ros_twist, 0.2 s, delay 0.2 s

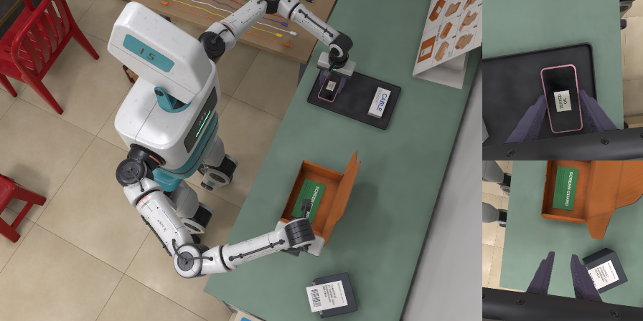R 549 -208 1088, 0 11 -99, 100 3 0, 32. L 431 471 876, 1 0 -100, -100 -1 -1, 64. Base. Camera 568 -503 2422, -19 33 -93, 91 42 -4

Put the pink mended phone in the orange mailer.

right_twist: {linear: {x: 0.000, y: 0.000, z: 0.000}, angular: {x: 0.00, y: 0.00, z: 0.00}}
right_gripper: {position: 0.032}
left_twist: {linear: {x: 0.000, y: -0.025, z: 0.109}, angular: {x: 0.00, y: 0.00, z: 0.00}}
left_gripper: {position: 0.054}
cmd_vel: {linear: {x: 0.000, y: 0.000}, angular: {z: 0.00}}
